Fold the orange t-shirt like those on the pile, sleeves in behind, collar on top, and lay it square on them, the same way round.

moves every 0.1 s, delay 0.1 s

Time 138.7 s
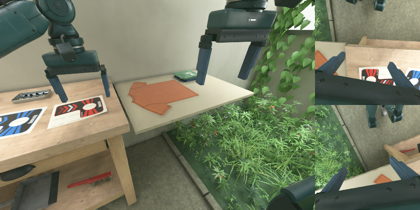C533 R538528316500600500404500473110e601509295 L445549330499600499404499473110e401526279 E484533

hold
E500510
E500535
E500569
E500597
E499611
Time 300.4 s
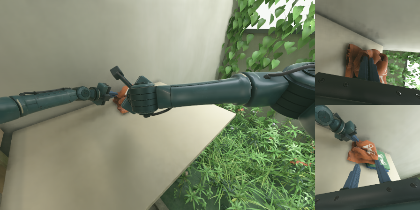C533 R477557356472538588554431548038e566527298 L438590410541545579545415525002e391544298 E508533

hold
hold
L500500500
hold
L500500500500500500514
L501500500500500500507
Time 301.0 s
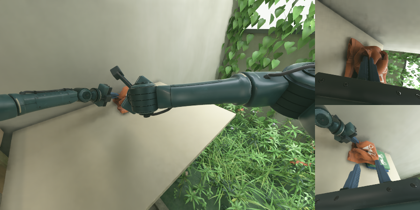C533 R477557356472538588554431548038e566527298 L440590408541545579544414527002e390543298 E508533

L501499501500500500508
L501498501
L500498500500500500507
L499497496
L497496493
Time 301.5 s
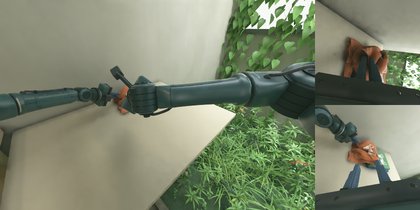C533 R477557356472538588554431548038e566527298 L440589408541545579544414527011e390542298 E508533

L495494489e494486493
L494493487e493484491
L494493487e491488488
L494494489499500500505e491497490
L494494494497499499500
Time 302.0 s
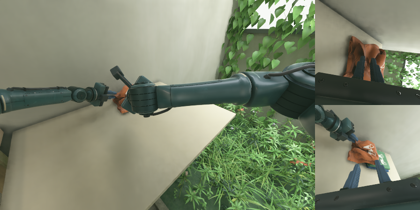C533 R477556356472538588554431548038e566527298 L437586402541545579544414527019e386536293 E508533

L494494497495499498503
L493494500494499498500
L492495502493500498504
L491494505493500498500
L489494507493499498503
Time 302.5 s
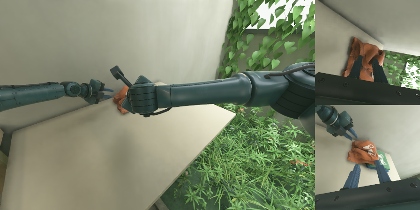C533 R477556356472538588554431548038e566527298 L434583401541551575541416535027e385538291 E508533

L489494509494499498500
L490495509494500498500
L493497506
hold
L500499501
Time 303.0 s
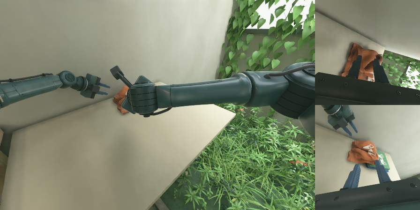C533 R477556356472538588554431548038e566527298 L428580405543557570538419544030e387539294 E508533

hold
R500500501500500500503 L499498499
R502498505499501502500 L496492493
R504497508498501504500 L492484488
R505496510498501505500 L491481485
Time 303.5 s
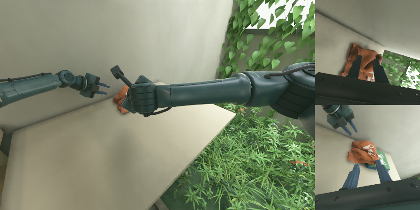C533 R477556357472539588555432548041e566527298 L428579404542557570538418544030e386539293 E508533

R504496511497501505500 L493481484
R504497512497501505500 L494482484
R504498512498501505504 L496483485e491492486
R505499513498501505500 L499485487
R505499513497501506500 L502486488
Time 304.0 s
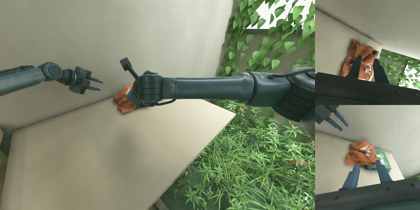C533 R479555363470540587562439549045e569530298 L424569396542557570538418544030e380535285 E508533

R504500514496501507500 L504488489499499500500
R504500514495502507500 L506489490
R505501514495502507500 L507489490
R505501515495501508503 L508489489499499500500
R504501515495501508500 L510490488
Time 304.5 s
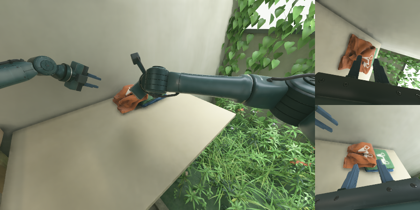C533 R482555371467543584571452552045e570533298 L426562390542558570537419545030e377533281 E508533

R505501516495502508500 L510490488
R504501516496502508500 L510491487499499500500
R505502516495501508500 L511490486
R505502517495501508500 L512490485499499501500
R505502518495501508503e499503500 L512491485
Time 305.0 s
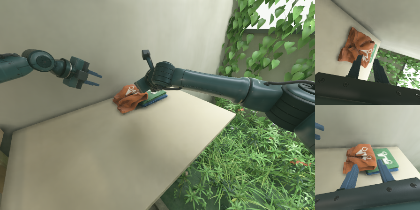C533 R485556380462545581579470554048e571538299 L432556382540559570537420547030e376532277 E508533

R504502517495501508500 L513492484e498495494
R505502518496502508500 L513493483499499500500
R504503518496502508500 L515493482
R505504519495501508500 L515494482
R505503520495501508500 L516494482499499500500
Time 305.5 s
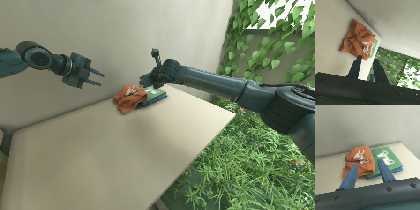C533 R487557389458546578583485553051e569540300 L439552374538560570536420548030e375530275 E508533

R505504521495502508503 L517495481499499501500
R505505521495502507500 L518496480
R506504521495502507500 L517497479
R505505522495501508500 L518497479499499500500
R505505521496501508500 L518498480
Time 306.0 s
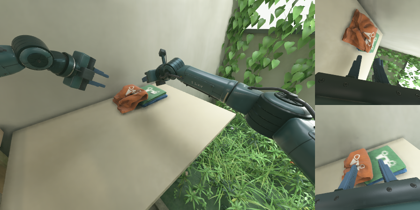C533 R490559400453547575585503552054e562543301 L447550363537561570536421549030e374529273 E508533

R504504513 L511500487
R501501504499501501500 L504500495
R500500501500501500500
hold
R501500500 L500500501
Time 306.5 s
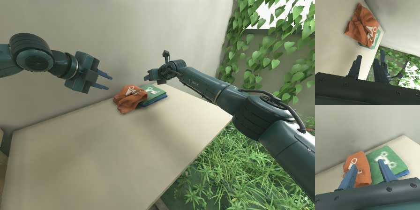C533 R491561406450546573585511551054e556545301 L452549358536561570536421550030e374528273 E508533

hold
hold
hold
R501500500
B500500501
R502500500 B500500502
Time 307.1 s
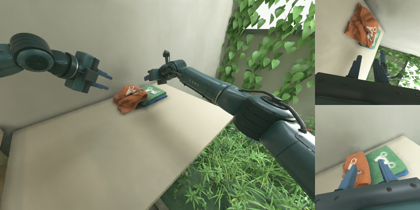C533 R492561406450546574586511551054e557545301 L452549358536562570536421550030e374528273 E508533

R504500500 B500500503
R505500500500501500500 B500500504
R505500500 B500500504
R506500501500501500500 B500500505
R509500501 B500500506
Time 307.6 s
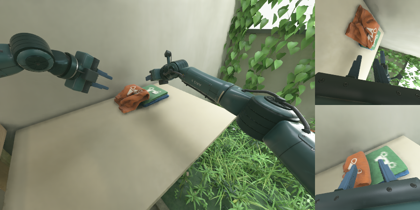C533 R494560406451546574586511550054e559545301 L452549358536562570536421550030e375528273 E508533

R509500500500502500500 B500500507
R510500500 B500500508
R511500500500502500500 B500500508
R512500500 B500500509
R512500500500502500500 B500500510
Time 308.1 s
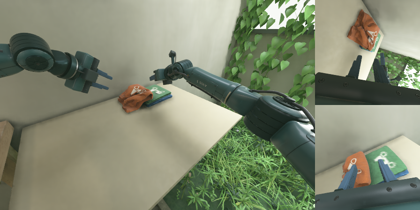C533 R499561406454546576588511547054e563545300 L452549358536562570536421550030e375528274 E508533

R514500500500502500500 B500500511
R514500500500502500500 B500500511
R516500500500502500500 B500500512
R516500499500502500500 B500500513
R518501499500503500500 B500500514
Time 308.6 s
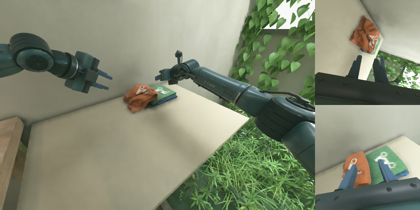C533 R507560406457546578589511543054e570545299 L452549358536562570536421550030e375528274 E508533

R518501499500503500500 B500500514
R519500499500503500500 B500500515
R520500498500503500500 B500500515
R521500498500503500500 B500500516
R522500498500503500500 B500500517
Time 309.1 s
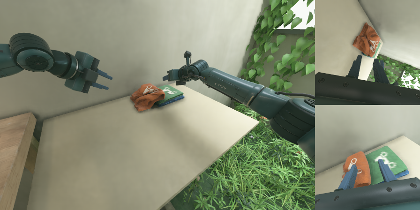C533 R517561405461546580592511538054e578546297 L452549358536562570536421550030e375528274 E508533

R522500498500503500500 B500500518
R523500497499504500500 B500500518
R524500496499504500500 B499500518
R524500496500504500500 B499500519
R525500496500504500500 B500500520
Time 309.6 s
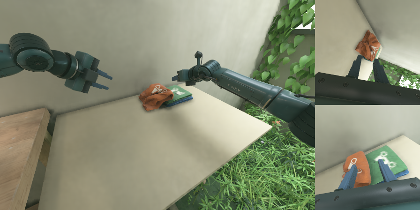C533 R530561403467546582594511532054e587546294 L452549358536562570536421550030e375528274 E508533

R525500496500504500500 B500500520
R526500495500504500500e518498491 B500500520
R527500494500504500500e518498489 B500500521
R527500494500504500500e518498489 Le501497499 B500500522
R527501493500504500500 B500500522
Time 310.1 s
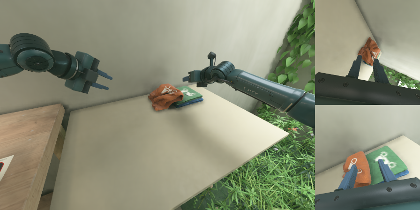C533 R546561400474546585597511524054e598545289 L452549358536562570536422550030e374528273 E508533

R528499492500504500500 B500500522
R528500492500504500500 B500500523
R528500492500505500500 B500500523
R528500491500505500500 B500500523
R529500490500505500500 B500500524
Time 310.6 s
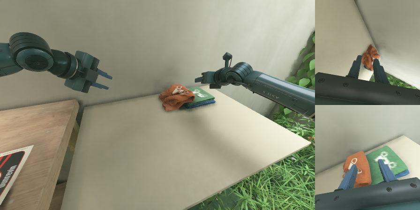C533 R559560395481546587598511516054e606546282 L452549358536562570536421550030e375527274 E508533

R529500489500505500500 B500500524
R529500489500505500500 B500500524
R530500488499505500500e516498484 B500500525
R530500487499505500500e515496483 B500500525
R529500487500505500500 B500500525
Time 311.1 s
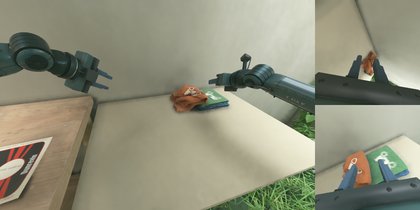C533 R575560389489546588599512507054e614546274 L452549358536562570536421550030e375527274 E508533

R529501486500505500500 B500500525
R529500486500505500500 B499500525
R529500485500504500500 B499500525
R529500484500505500500 B500500526
R528500484500505500500 B500500526
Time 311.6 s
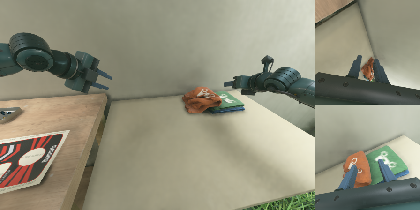C533 R593560380498546589599512497054e623547263 L452549358536561570536421550030e374527273 E508533

R528500484500505500500 B500500526
R528500482500505500500e512497479 B500500525
R528500482500505500500 B500500525
R527500482500505499500 B500500525
R527500481499505500500 B500500526
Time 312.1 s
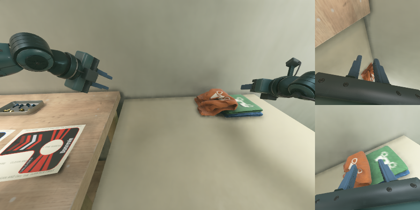C533 R606560371505546589599512488054e628546252 L452549358536562570536421550030e375527274 E508533

R526500481499505500500 B500500526
R526500481500505500500 B500500525
R525500480500505500500 B500500525
R525500480500505500500 B500500525
R523500479500505500500 B500500525
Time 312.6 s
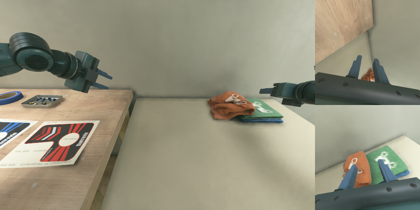C533 R620560360514546588597511479054e631546240 L452549358536562570536421550030e375527274 E508533

R523500479500505500500 B500500524
R523500479500505500500 B500500524
R523500479500505500500 B500500524
R522500479500505500500 B500500524
R521500479500504500500 B500500523
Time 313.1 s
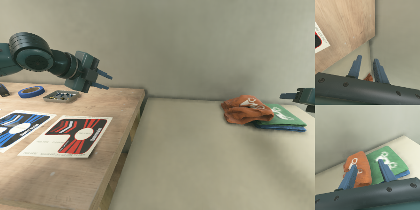C533 R632560348522546586595512470054e633546228 L452549358536562570536421550030e375527274 E508533

R520500479500504500500 B499500523
R520499478500505500500 B499500522
R518499478500505500500 B500500522
R518500479499504500500 B500500522
R518501480499504500500 B500500522
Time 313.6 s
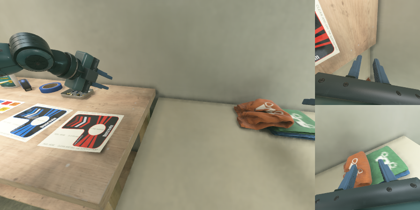C533 R643560336529546584592512462054e633545216 L452549358536561570536421550030e375527274 E508533

R517500479500504500500 B500500521
R515500479500504500500 B500500520
R515500479500504500500 B500500519
R515500480500504500500 B500500519
R514500481500504500500e497501484 B500500519
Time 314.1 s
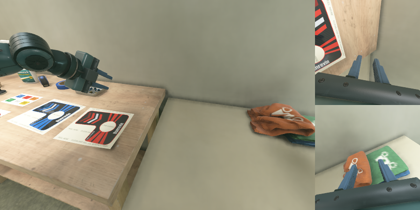C533 R652560324536546581588512455054e631544205 L452549358536562570536421550030e374527273 E508533

R513500481500504500500e497503485 B500500519
R513500481500503500500 B500500518
R512500482500503500500 B500500517
R511500482500503500500 B500500516
R510500482500503500500 B500500516
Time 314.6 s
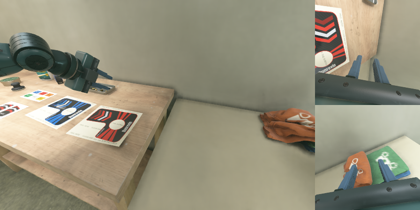C533 R658560315540546579586512450054e629545197 L452549358536562570536421550030e375527274 E508533

R510500483500503500500 B500500515
R509500485500503500500 B500500514
R509500485500503500500 B500500514
R508500485500503500500 B500500513
R507500486500503500500 B500500512
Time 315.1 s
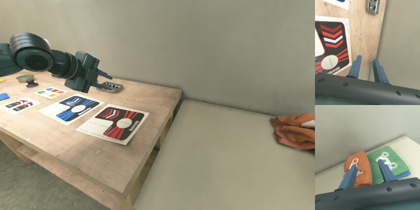C533 R663561306545546577583512445054e626544190 L452549358536562570536421550030e375527273 E508533

R507500487 B500500512
R507500488500502500500 B500500511
R506499488 B500500510
R505500489499502500500 B500500509
R505500490499502500500 B500500509
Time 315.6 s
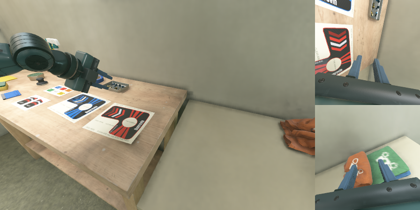C533 R666560299548546575581512442054e623544185 L452549358536562570536421550030e375527273 E508533

R505500492500502500500 B500500508
R504500492 B500500507
R503500492500501500500 B500500506
R503500493500501500500 B500500506
R503500495500501500500 B500500505
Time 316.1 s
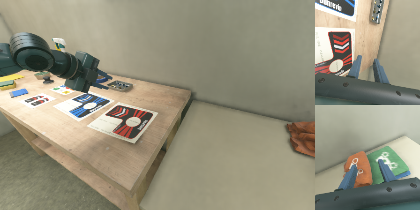C533 R668560294550546573579512440054e621544182 L452549358536562570536421550030e375527273 E508533

R503500496500501500500 B500500504
R502500496 B500500503
R501500497
B500500501
R500500499500501500500
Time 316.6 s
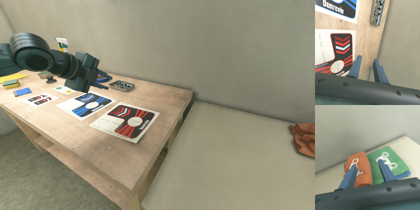C533 R669560292550546573578512439054e621544181 L452549358536562570536421550030e375527273 E508533

hold
hold
hold
E495500
E476498
R500500500 E447496
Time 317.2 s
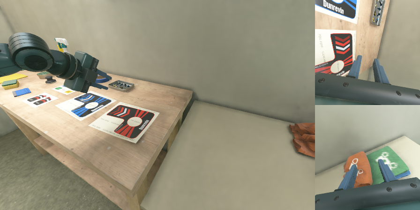C533 R669560294550546573578512439054e621544182 L451549357536562570536421551030e374527271 E507533

E413493
E383491
E363489
E355489
E360489
